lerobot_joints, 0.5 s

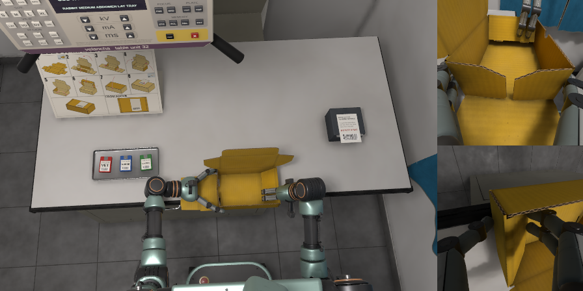R joints -3 0 114 21 -102 -85, 422 -157 834, 13 34 -93, -5 94 34, 43, tips 0 -31 146, 12 29 146, -12 30 146. L joints 7 3 75 77 -88 -7, 453 35 838, 1 -96 -27, -100 -1 0, 126, tips 0 79 144, 12 -79 144, -12 -77 145. Torso joints 738. Base. Camera 128 66 2234, 33 -2 -94, -5 -100 1
{"right_j1.pos": -2.7, "right_j2.pos": 0.0, "right_j3.pos": 114.0, "right_j4.pos": 20.6, "right_j5.pos": -102.3, "right_j6.pos": -85.3, "right_grip.pos": 34, "right_thumb_x.pos": 0.0, "right_thumb_y.pos": -30.9, "right_thumb_z.pos": 145.5, "right_index_x.pos": 11.5, "right_index_y.pos": 29.2, "right_index_z.pos": 146.4, "right_middle_x.pos": -11.5, "right_middle_y.pos": 29.5, "right_middle_z.pos": 146.4, "left_j1.pos": 7.3, "left_j2.pos": 2.9, "left_j3.pos": 75.4, "left_j4.pos": 77.1, "left_j5.pos": -88.0, "left_j6.pos": -7.3, "left_grip.pos": 100, "left_thumb_x.pos": 0.0, "left_thumb_y.pos": 78.9, "left_thumb_z.pos": 143.7, "left_index_x.pos": 11.5, "left_index_y.pos": -78.9, "left_index_z.pos": 143.8, "left_middle_x.pos": -11.5, "left_middle_y.pos": -76.8, "left_middle_z.pos": 145.5, "t1.pos": 738.0, "forward.pos": 0.0, "left.pos": 0.0, "turn_left.pos": 0.0}

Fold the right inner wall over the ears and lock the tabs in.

{"right_j1.pos": -2.8, "right_j2.pos": -9.0, "right_j3.pos": 113.7, "right_j4.pos": 3.2, "right_j5.pos": -103.1, "right_j6.pos": -91.0, "right_grip.pos": 33, "right_thumb_x.pos": 0.0, "right_thumb_y.pos": -30.5, "right_thumb_z.pos": 145.6, "right_index_x.pos": 11.5, "right_index_y.pos": 27.2, "right_index_z.pos": 146.3, "right_middle_x.pos": -11.5, "right_middle_y.pos": 29.3, "right_middle_z.pos": 146.4, "left_j1.pos": 7.3, "left_j2.pos": 2.9, "left_j3.pos": 75.4, "left_j4.pos": 77.1, "left_j5.pos": -88.0, "left_j6.pos": -7.2, "left_grip.pos": 99, "left_thumb_x.pos": 0.0, "left_thumb_y.pos": 75.8, "left_thumb_z.pos": 145.1, "left_index_x.pos": 11.5, "left_index_y.pos": -76.8, "left_index_z.pos": 145.0, "left_middle_x.pos": -11.5, "left_middle_y.pos": -73.7, "left_middle_z.pos": 146.7, "t1.pos": 738.0, "forward.pos": 0.1, "left.pos": -0.2, "turn_left.pos": 0.0}
